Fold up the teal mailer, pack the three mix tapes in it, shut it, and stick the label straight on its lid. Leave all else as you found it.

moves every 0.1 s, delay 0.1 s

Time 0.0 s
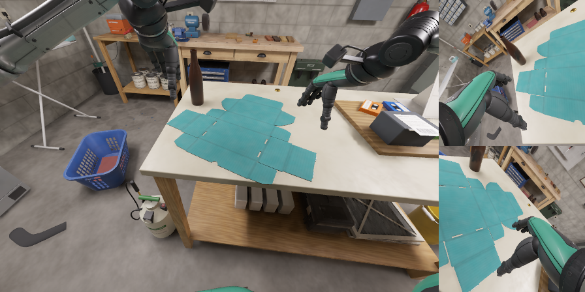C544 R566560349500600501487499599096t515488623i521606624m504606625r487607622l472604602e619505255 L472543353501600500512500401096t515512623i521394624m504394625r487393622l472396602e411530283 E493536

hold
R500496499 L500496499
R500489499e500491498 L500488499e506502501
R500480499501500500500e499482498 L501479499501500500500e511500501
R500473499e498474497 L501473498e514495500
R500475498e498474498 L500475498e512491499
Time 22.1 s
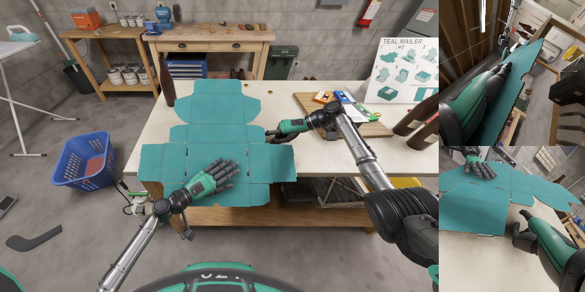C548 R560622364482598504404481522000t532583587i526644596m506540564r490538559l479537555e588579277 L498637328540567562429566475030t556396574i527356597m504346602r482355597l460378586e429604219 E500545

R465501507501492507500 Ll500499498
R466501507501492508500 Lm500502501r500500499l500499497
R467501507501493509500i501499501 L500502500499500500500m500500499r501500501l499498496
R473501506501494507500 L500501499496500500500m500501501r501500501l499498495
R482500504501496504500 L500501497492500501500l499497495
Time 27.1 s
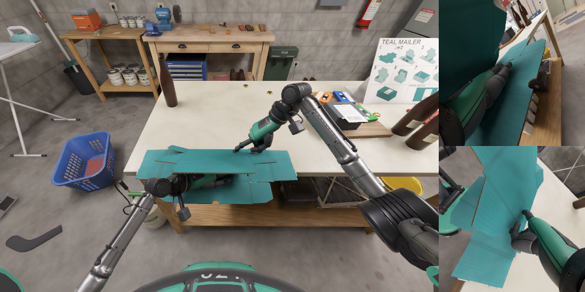C548 R539607342530595497405530511000t532581583i521646593m506540564r490538559l479537555e586581277 L497633321535592515425537445030t555396574i527357597m503347601r483355598l460378586e426604228 E500545

Ri510494508 Lm497510510
Ri510493508 Lm498509510l500501502
Ri510493508 Lm498509509l500501501
Ri510491510 Lr494519516l501501502
Ll501500501
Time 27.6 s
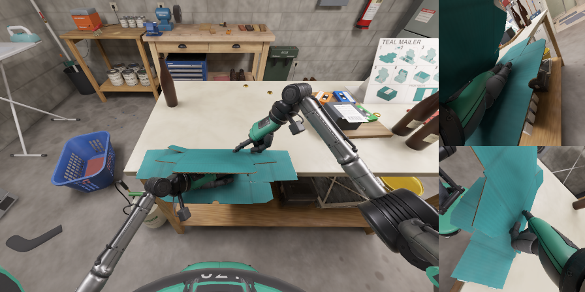C548 R539607342530595497405530511000t532581583i520646594m506540564r490538559l479537555e586581277 L497633321535592515425537445030t555396574i527357597m504346602r483355598l460378585e426604228 E500545

Ri510491510
Ri510490511
Ll500502502
Ri509489511 Ll500503503
Ri509489511 Ll500502502
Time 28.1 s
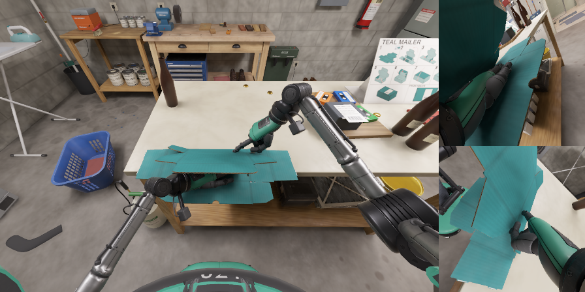C548 R539607342530595498405530511000t532581583i520645595m506540564r490538559l479537555e586581277 L497633321535592515425537445030t555396574i527357597m504346602r483355598l461377586e426604228 E500545

R500510499i509489511 Lm498509510l499500500
Ri510490510 Ll499500499
Ri510491510 Lm499510510r493519516l499500499
Ri510492509 Lm499508508
Ri510494508
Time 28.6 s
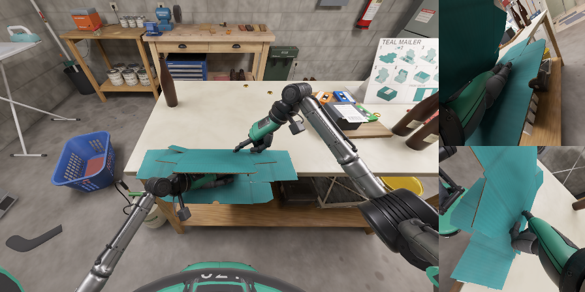C548 R539606342530595498405530511000t532581583i519645595m506540564r490538559l479537555e586581277 L497633321535592515425537445030t555396574i527357597m504346602r483355598l460377585e426604228 E500545

R500510499i510493508 Lm499510509
Ri510491510 Ll500500501
Ri510492509
Lm499510510
Ri510492509 Lm499511511
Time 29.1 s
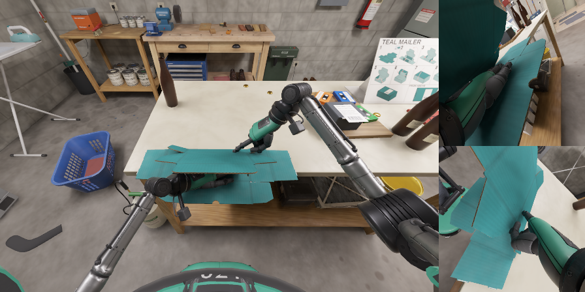C548 R539607342530595497405530511000t532581583i519645595m506540564r490538559l479537555e586581277 L497633321535592515425537445030t555396574i527357597m504347601r483355597l460377585e426604228 E500545

Ll501501501
hold
hold
Ri510492508 Ll500500499
Ri510493508
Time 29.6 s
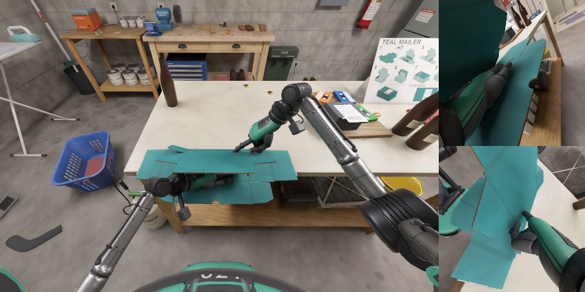C548 R539606342530595497405530511000t532581583i519645595m506540564r490538559l479537555e586581277 L497633321535592515425537445030t555396574i527357597m504347602r483355598l460377585e426604228 E500545

Ri510492509 Lm499511511
Ri510490511
Ri510489512 Lr493519515l500500501
hold
hold
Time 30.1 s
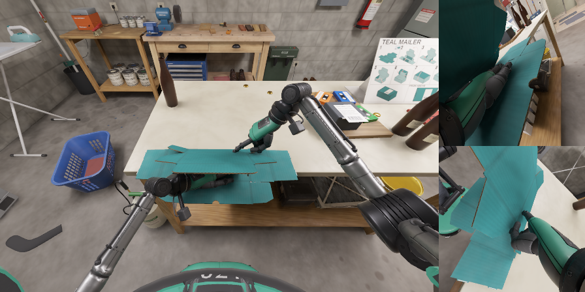C548 R539606342530595497405530511000t532581583i519645595m506540564r490538559l479537555e586581277 L497633321535592515425537445030t555396574i527357597m504347602r483355597l460377585e426604228 E500545

Lr493519516
Lr493520516l500500499
hold
Ll500501500
Lr493520517l500500501
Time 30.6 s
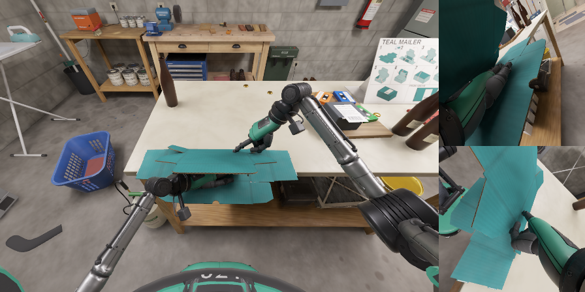C548 R539606342530595498405530511000t532581583i519645595m506540564r490538559l479537555e586581277 L497633321535592515425537445030t555396574i527357597m504347602r483356597l460377584e426604228 E500545

hold
Lm499511512
Lr492519516
hold
Lm499512512
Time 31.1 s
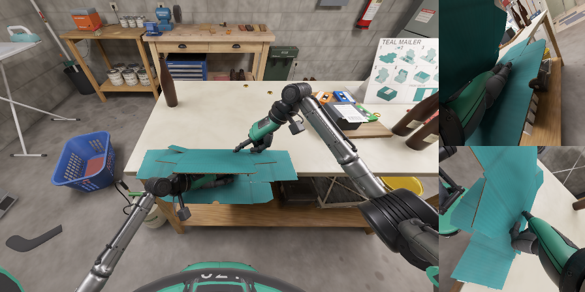C548 R539606342530595498405530511000t532581583i519644595m506540564r490538559l479537555e586581277 L497633321535592515425537445030t555396574i527357597m504346602r483355598l460377585e426604228 E500545

Lm499513513
hold
hold
hold
Lm499513513
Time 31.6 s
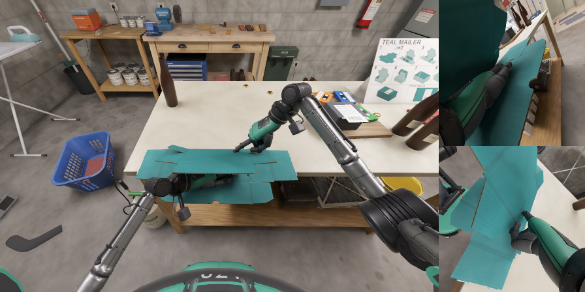C548 R539606342530595498405530511000t532581583i519644595m506540564r490538559l479537555e586581277 L497632321535592515425538445030t555396574i527357597m504346602r482355598l460377585e426604228 E500545

Lm499513512
hold
hold
Lm499510509
R501509501498496495500 Lr492518515
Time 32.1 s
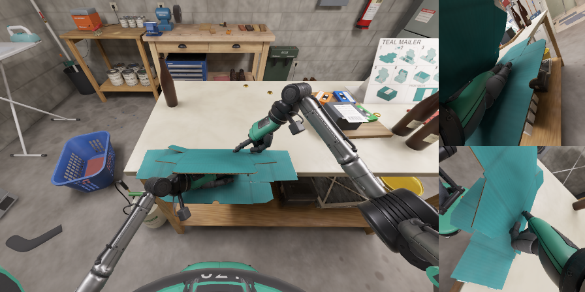C548 R539606342530595498405530511000t532581583i519645595m506540564r490538559l479537555e586581277 L497632321535592515425538445030t555396574i527357597m504347602r483356598l460377585e426604228 E500545

R502507508499495500500
R503506516499494506500i510490510 Ll500502502
R504504525499492510500i510491509 Lm500511511
R505504531500492513500i510493506 Ll500502501
R505505535501493513500i509499500 Ll500500499
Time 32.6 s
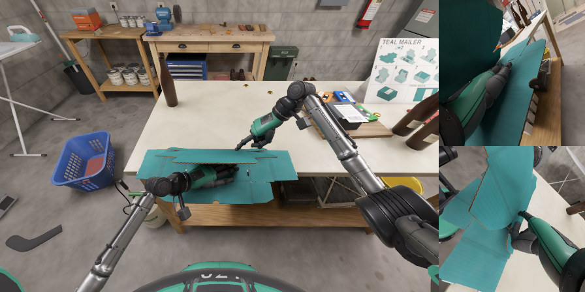C548 R539607349517599499402517504000t532581583i529637603m506540564r490538559l479537555e585580278 L497632321535592515425537446030t555396574i527357597m504347602r483355598l460377586e426604228 E500545

R506506533501495512500i504507492
R507506525500497508500i496511488
R509507516500500505500i491511488
R508507510500501503500i490507492
R509506509500501502500i494499501
